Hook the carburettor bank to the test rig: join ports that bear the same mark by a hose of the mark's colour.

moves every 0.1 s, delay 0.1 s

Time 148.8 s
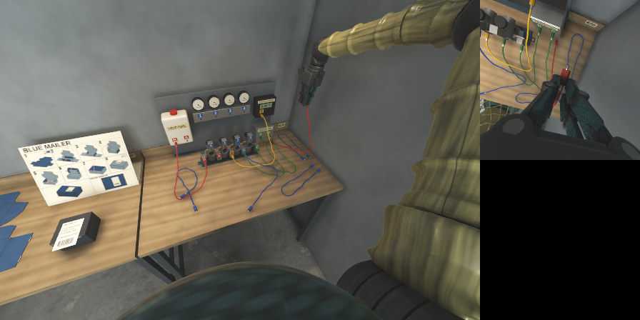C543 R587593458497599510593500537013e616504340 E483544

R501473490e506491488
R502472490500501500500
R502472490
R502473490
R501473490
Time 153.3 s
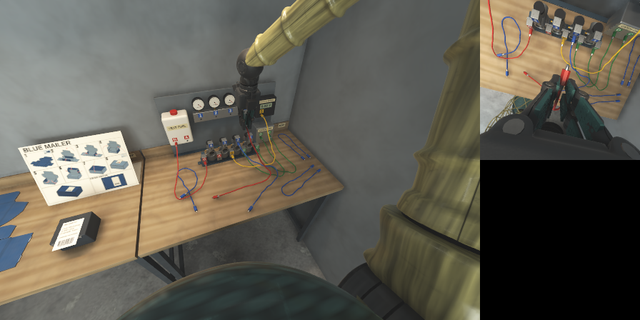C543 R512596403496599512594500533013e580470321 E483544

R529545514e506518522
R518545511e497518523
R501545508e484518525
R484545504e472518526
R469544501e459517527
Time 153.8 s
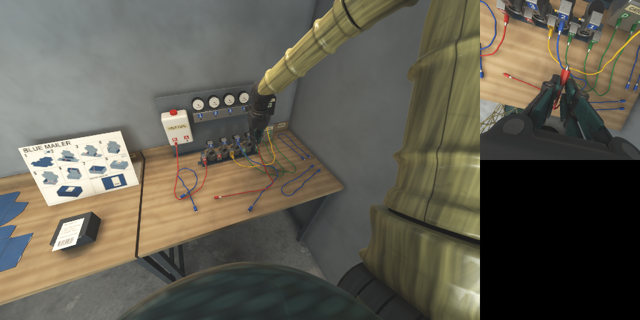C543 R521622409496599512594500533013e580481334 E483544

R458545498e450519527
R453546497e445522526
R452547497e444526523
R452547498e445529522
R453548500e447533521
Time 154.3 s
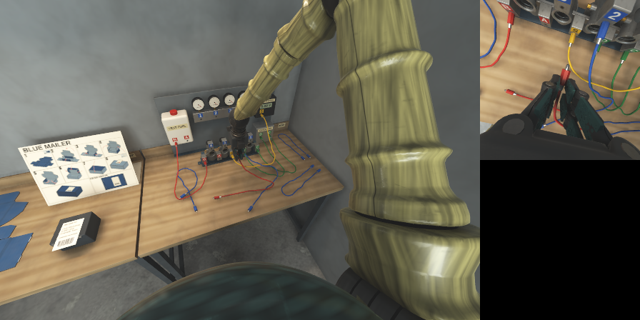C543 R498648408496599512594500533013e554492348 E483544

R458548506e453538520
R465548511e461542520
R476539516e475537517
R487528517e488528513
R495514510e496516508
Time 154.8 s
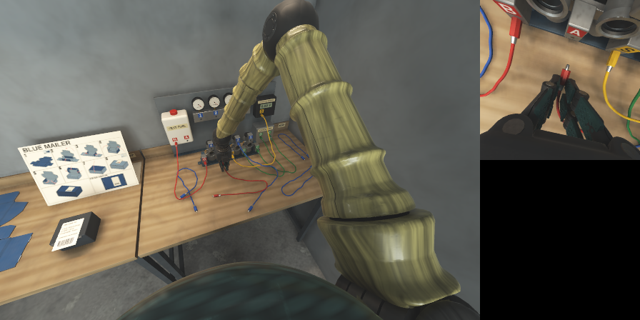C544 R481672413496599511594500533013e532513359 E483544

R499503503501500500500e498504502
hold
hold
hold
hold
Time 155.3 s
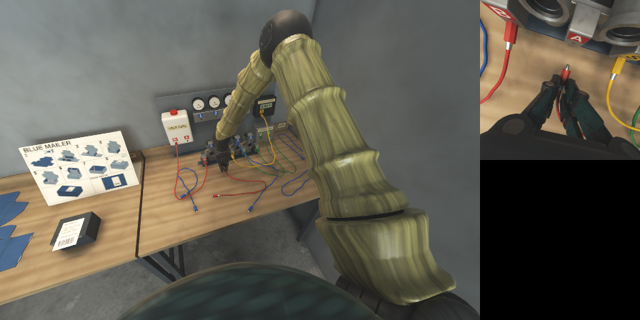C543 R480675415496599512594499533013e530518362 E483544

R496498506
R493497512499500500500
R493498514
R495500513
R496500510
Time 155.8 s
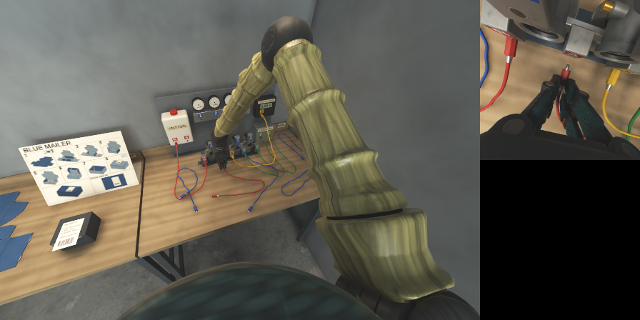C543 R477674420496599511594500533013e532520363 E483544

R497499508
R497499506
R498500505
R499500504501500501500
R499500504
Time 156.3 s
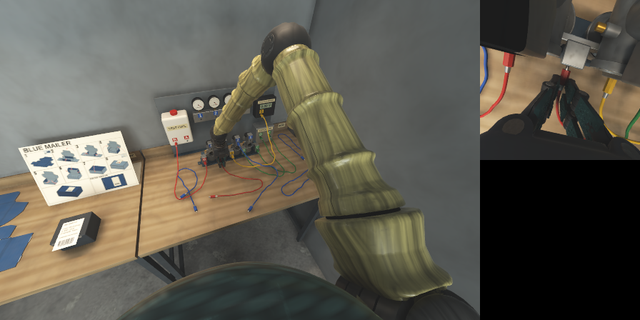C543 R476674423496599511594500533013e532523365 E483544

hold
hold
R498497506
R497496508
R496495510
R496496511
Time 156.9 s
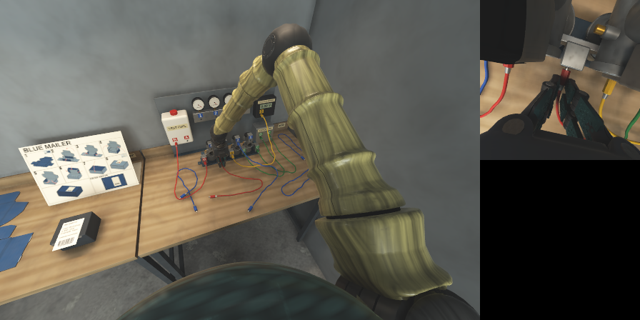C543 R476674424497599509594500533013e533524365 E483544

R496496511
hold
hold
hold
R496496512
R496495513504500501500
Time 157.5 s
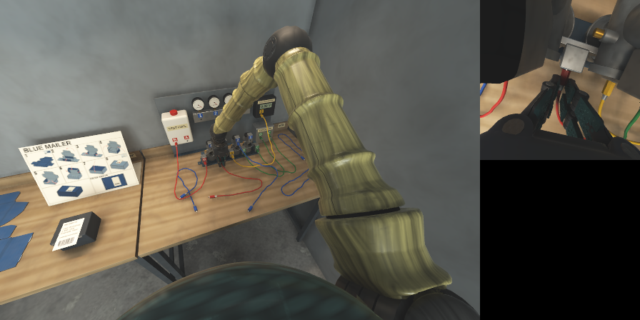C543 R476674425497600508594500533013e533525366 E483544

hold
R496495511
hold
hold
R498497504503500501500
R500499500502500501500
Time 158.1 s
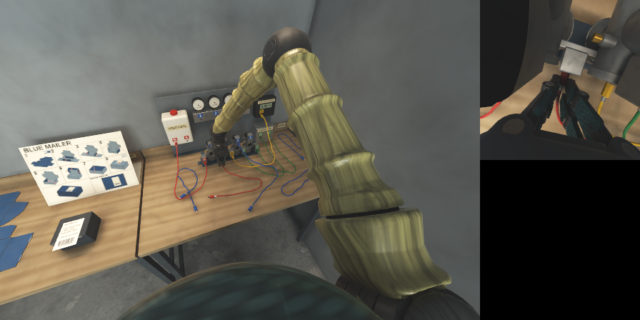C543 R475674425497600508594500534013e533525366 E483544

R500499499
R500499499501500500500
hold
hold
R499499500501500500513
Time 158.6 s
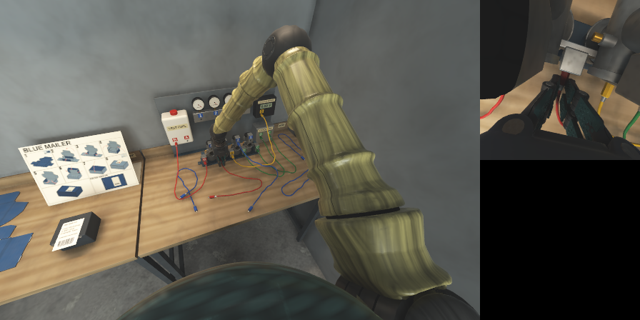C543 R476674425497600509594500534013e533524365 E483544

hold
hold
R500500500
hold
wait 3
R501486498500500500528
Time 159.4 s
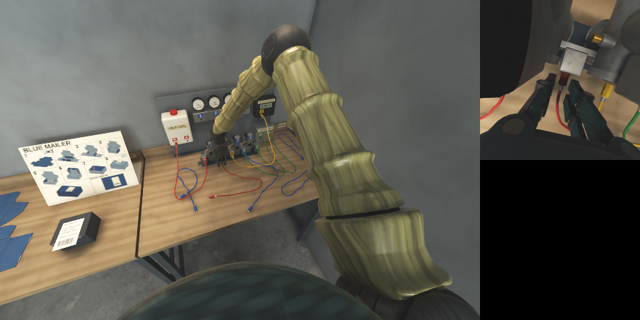C543 R476674425497599510594500534026e532524365 E483544

R502470494e512478492
R504454486500498500500
R507448478500494500500
R506452472500486500500
R505463466499478500500
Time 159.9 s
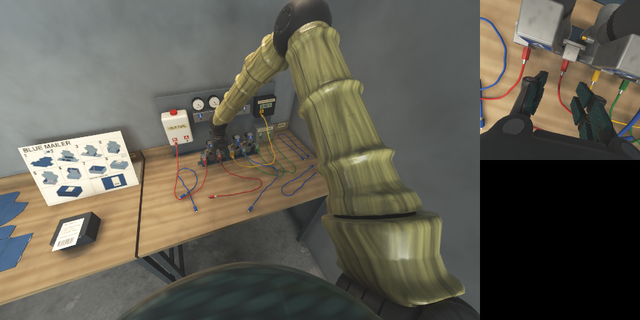C543 R477656419496599510593500537054e538509359 E483544

R501479458499471499500e530481490
R496493450499465499500
R491505445499460499500
R488514444499458499500
R488525448499458499500e504515511
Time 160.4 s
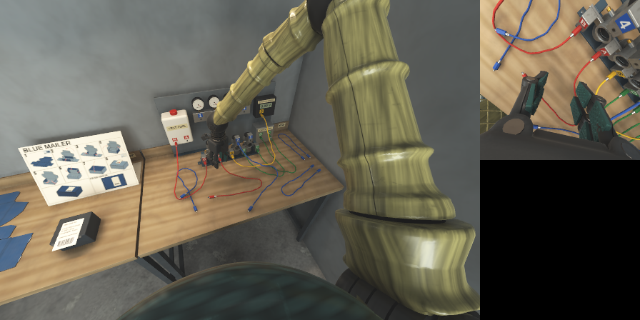C543 R477646395492599507557499582054e551499353 E483544

R490534453499460500500
R493543465499466500500
R495547477499473500500
R497542487499484500500e485530516
R499532494500493500500e486522510
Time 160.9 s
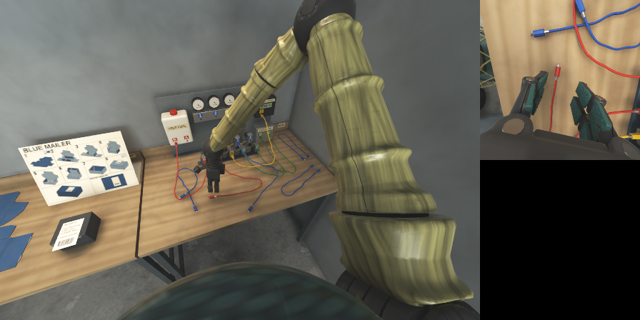C543 R472666374491600500492499600054e547511360 E483544

R500518497
hold
hold
hold
R502503501500500500474
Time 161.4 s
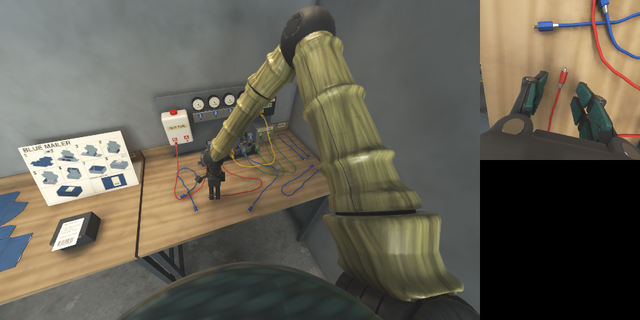C543 R472675372491600500486499599054e542516363 E483544

R503507502499499500500
R504508502499498500500
R504508503
R502511502
R500515500
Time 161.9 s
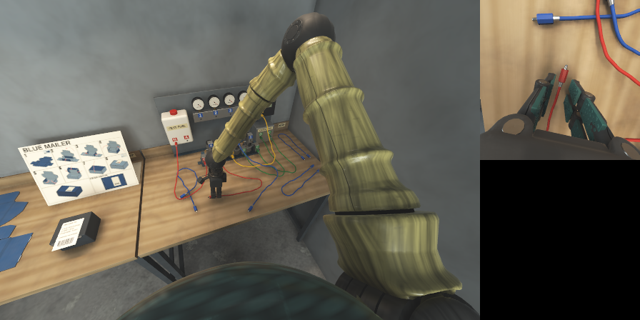C543 R474678373491600498484500599028e544519365 E483544

R500514499
R500509500
R500504500
hold
hold
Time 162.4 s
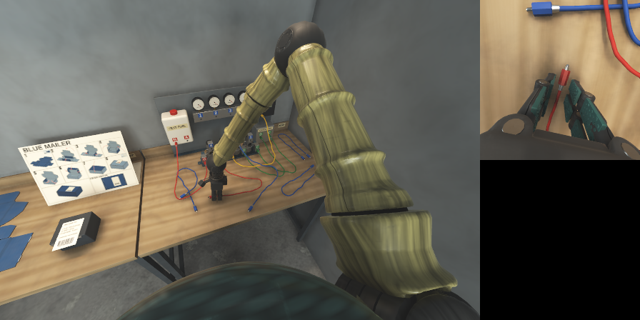C543 R474683373491600498484500599028e540523366 E483544

R500502500500500500490
R500502500500500500490
R500502500500500500490
R500501500500500500483
hold
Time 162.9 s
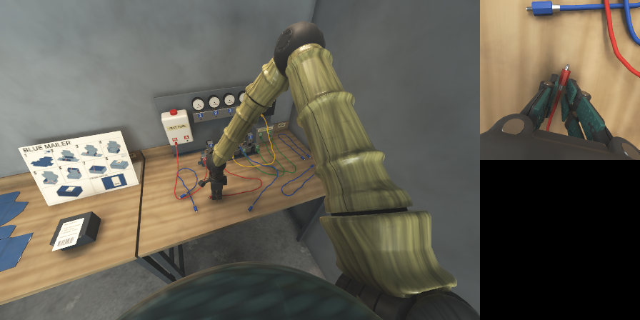C543 R474683373492600498484500599017e540523366 E483544

hold
hold
hold
hold
hold
R500487500
